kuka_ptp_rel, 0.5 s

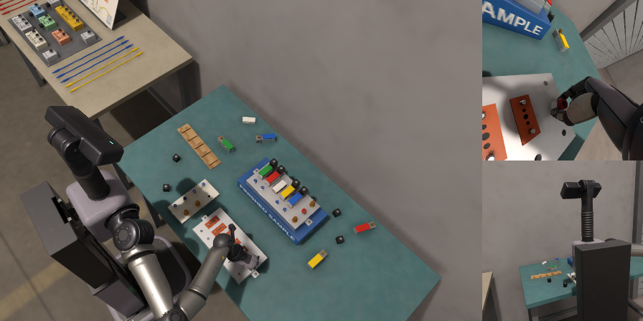R joints 120 104 42 129 -146 -79 92, 367 -390 895, 1 0 -100, 57 -82 1, 7, tips 11 26 103, 13 54 106, 6 37 53, -9 36 47. Torso joints 797. Base. Camera 66 -663 2323, 33 39 -86, 81 -59 4

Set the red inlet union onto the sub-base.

PTP_REL {A1 -5.48, A2 -24.37, A3 1.11, A4 -19.78, A5 37.85, A6 -10.33, A7 48.14}
GRIP(0.0)
SET_thumb({thumb_x 1.2, thumb_y -0.6, thumb_z 0.6})
